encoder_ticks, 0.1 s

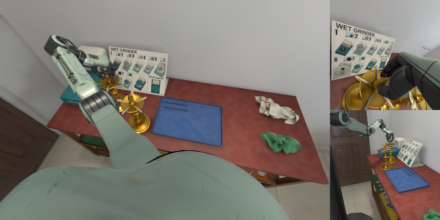R joints -68 64 43 -40 -109 88, 471 612 276, 2 -2 -100, 84 -54 3, 24, tips 20 32 149, 31 76 150, 8 75 150, -13 51 67. Torso joints 657. Base. Head 28 57. Camera 92 34 844, 48 26 -84, 47 -88 0
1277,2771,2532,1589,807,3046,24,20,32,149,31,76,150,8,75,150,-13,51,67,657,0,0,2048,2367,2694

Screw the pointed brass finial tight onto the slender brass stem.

1278,2717,2647,1584,824,2926,24,19,33,149,31,77,150,8,76,150,-13,51,67,657,0,0,2048,2367,2694
